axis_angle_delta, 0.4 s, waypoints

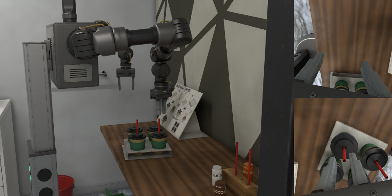R 457 -96 225, 0 0 -100, -91 -41 0, 24. L 414 331 284, 0 0 -100, 93 -36 0, 70. Base. Camera -184 -1546 614, 36 91 -20, 93 -37 -1

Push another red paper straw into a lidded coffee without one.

right position: 2.9 -10.0 1.1; rotation: 0.66 0.75 0.03 0.6; gripper: 3.0
left position: 0.0 -0.1 0.0; rotation: 0.29 -0.93 0.22 0.1
base: 0.0 0.0 0.0
